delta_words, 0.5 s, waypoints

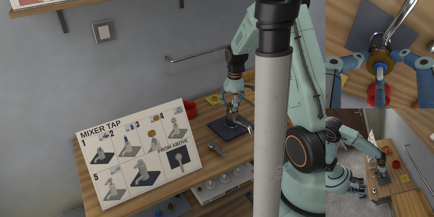R 257 645 924, 0 100 1, -90 0 -44, 41, tips 0 -28 146, 24 14 146, -25 15 146. Base. Camera 777, -6 56 83, 99 11 0

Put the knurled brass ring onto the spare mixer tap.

R down 1 cw 60 tipleft 1 close 15t500517493i480490491m519488491 B500500500
